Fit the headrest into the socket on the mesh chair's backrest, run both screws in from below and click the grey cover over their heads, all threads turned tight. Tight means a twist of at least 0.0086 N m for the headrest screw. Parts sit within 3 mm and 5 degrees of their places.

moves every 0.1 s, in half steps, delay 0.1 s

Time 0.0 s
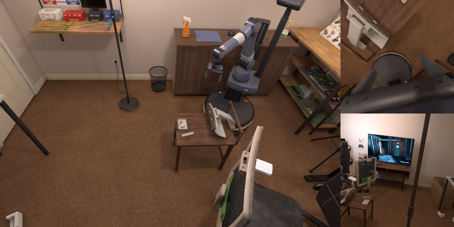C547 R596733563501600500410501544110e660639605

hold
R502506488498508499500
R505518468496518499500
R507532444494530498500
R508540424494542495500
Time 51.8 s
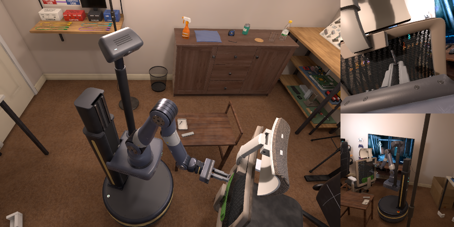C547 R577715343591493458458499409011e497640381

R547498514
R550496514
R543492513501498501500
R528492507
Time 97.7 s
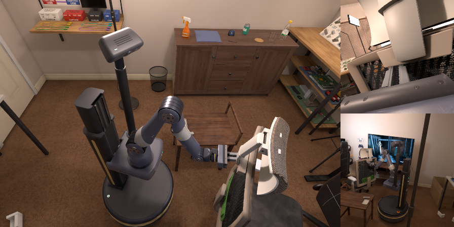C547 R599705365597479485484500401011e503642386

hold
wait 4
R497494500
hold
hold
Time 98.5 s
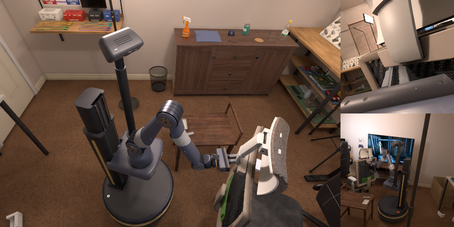C547 R599705365598480499499500400011e502643382

R497494500500500497510
R497494500500500497505
hold
R499494501
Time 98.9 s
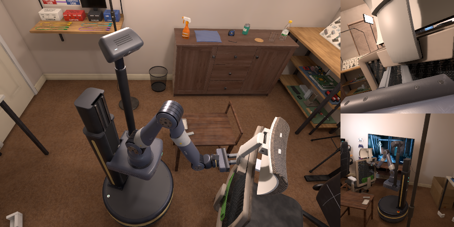C547 R598705365598480499499500400016e503643381

R499496499500514497500
R500500497500542497500
R500504497501562499500
R499506496500570500500
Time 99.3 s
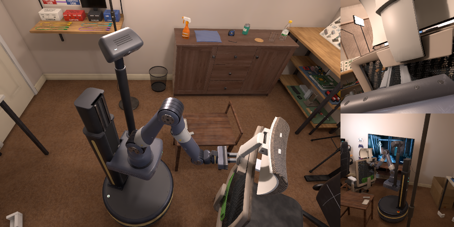C547 R599705365595478479479500402016e504643386

R498506494501572502500
R496506496503572500500
R495504497503574500500
R493502495501576501500
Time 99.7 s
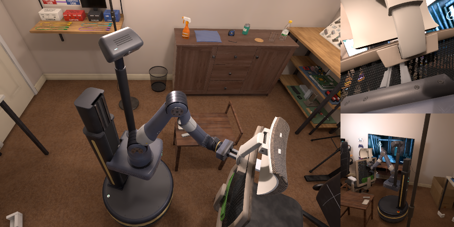C547 R598706364571478433432501427016e510645400

R493498498501570501500
R494496500501542501500
R496492498
hold
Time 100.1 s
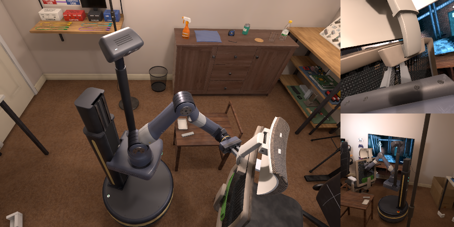C547 R598705364539479410408500460016e519653408

hold
hold
R500494500500502497500
R500494500500502497484
R499494501499502499500
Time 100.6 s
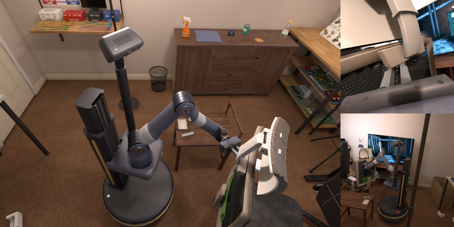C547 R598705364539480410408500460016e519653408

hold
hold
R497494500499496499500
R500494500499474499500
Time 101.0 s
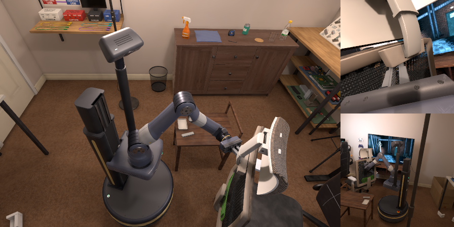C547 R598705364538480410408500461011e520653408

R500492500499450499500
R500492500499440499500
R500492500497440497500
R500492500499442496500
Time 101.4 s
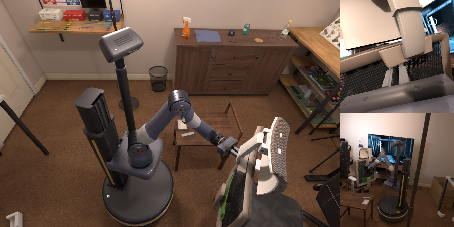C547 R598705365564480426425500434011e512647404

R500492500500442497500
R500492500500440497500
R499492501500440497500
R499492501500440497500
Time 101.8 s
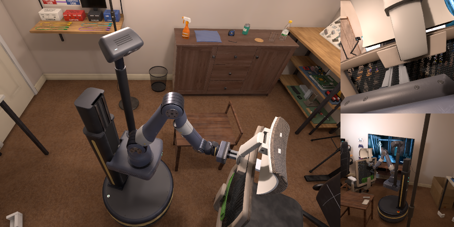C547 R599705365590480462461500408011e505643393

R497492500500444497500
R496494498500466497500
hold
R499494498500500497500
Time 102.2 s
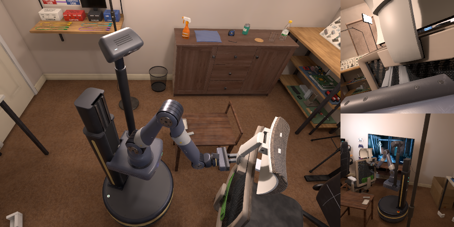C547 R599705366598480498498500400011e503643382

hold
R499494498500500497510
R499494498500500497505
hold
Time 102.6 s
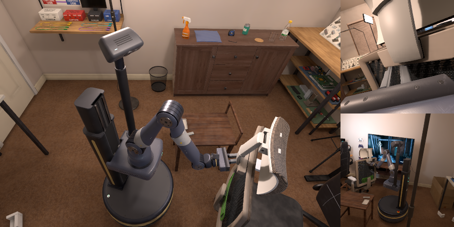C547 R599705365598480498498500400019e503643382

R499494501
R497494500500504497500
R499498499500528497500
R500504497500556497500
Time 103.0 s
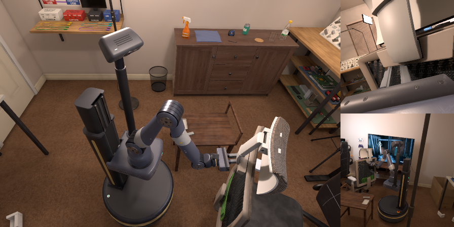C547 R599705365598479495495500400017e503643382

R499506496502568499500
R498506494501568502500
R496506495501572502500
R496504495501574502500
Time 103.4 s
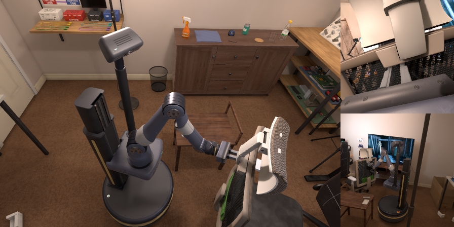C547 R599705365583478449447500415016e508644395

R495504497503576500500
R493500495503576500500
R493496498501556501500
R494492500501526501500
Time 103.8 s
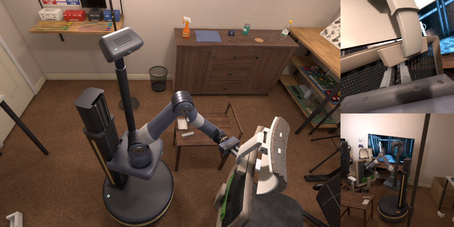C547 R598705364544479412410500455016e518651407

R496492498
R497494497
hold
hold
R499496501
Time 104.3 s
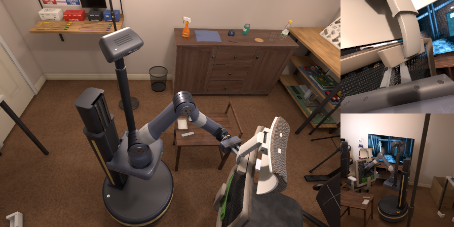C547 R598705364538480410408500461016e520653408

R498496501497502497484
hold
R499496498
hold
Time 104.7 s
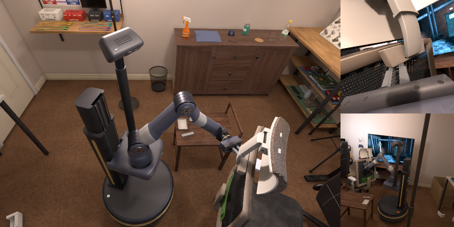C547 R598705365537479410408500462011e520654409

R499496499500496497500
R499494499499474499500
R501494499499450499500
R501494499499440499500
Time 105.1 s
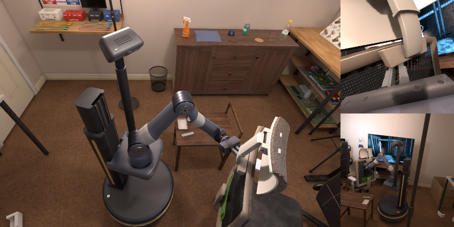C547 R598705365549479416414500450011e518652408

R500494500499440499500
R499494501500440497500
R499494501500440497500
R499494501499442499500
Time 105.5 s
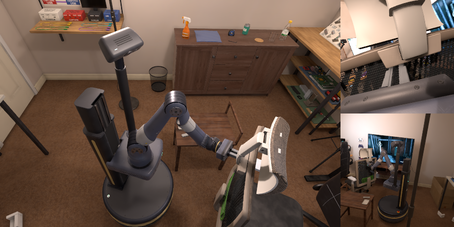C547 R599705365582479447446500416011e509645399

R499494501499442499500
R500494503499440499500
R499494501499444499500
R497494500500466500500
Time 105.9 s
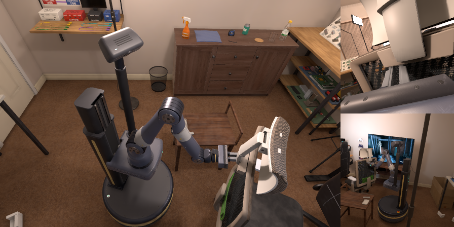C547 R599705366597479488488500401011e504643387

R496494498501490499500
hold
R497494500500500497500
R497494500500500497510
R497494500500500497505
